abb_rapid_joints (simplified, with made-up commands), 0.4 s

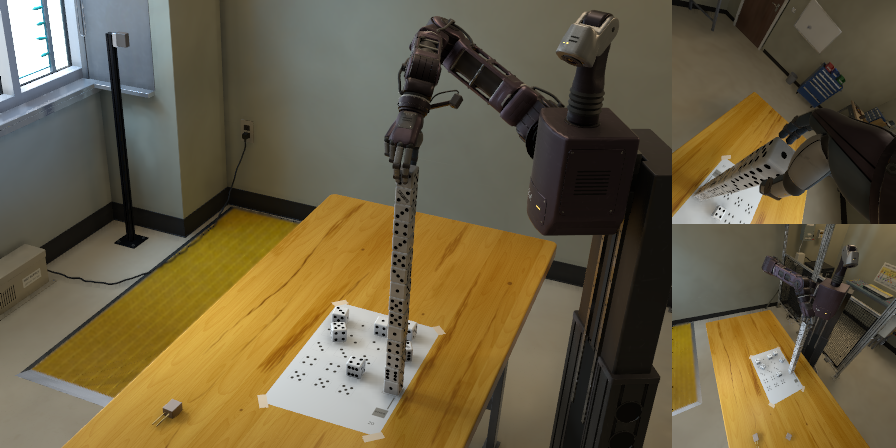R joints 124 43 -100 124 107 -52 19, 389 -11 553, 0 1 -100, 46 89 1, 57, tips 12 4 104, 20 74 106, 6 74 105, -9 34 53, -19 33 48. Torso joints 880. Base. Camera 661 1537 1261, -7 -88 -47, -100 7 2
MoveAbsJ [124.4,43.4,-100.2,123.8,106.6,-51.8,19.3], v10, fine, tool0;
g_MoveTo 56.9;
Set_thumb [12.4,4.2,104.4];
Set_index [20.4,73.6,105.8];
Set_middle [5.6,73.7,105.4];
Set_ring [-8.8,34.4,53.4];
Set_little [-18.7,33.5,47.8];
Set_torso [880.5];
Set_base [0.0,0.0,0.0];

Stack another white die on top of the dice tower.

MoveAbsJ [125.6,43.3,-97.7,120.5,110.9,-55.1,16.3], v60, fine, tool0;
g_MoveTo 57.1;
Set_thumb [12.4,4.3,104.5];
Set_index [20.5,73.6,105.8];
Set_middle [5.5,73.8,105.4];
Set_ring [-8.8,34.4,54.4];
Set_little [-17.8,33.5,49.1];
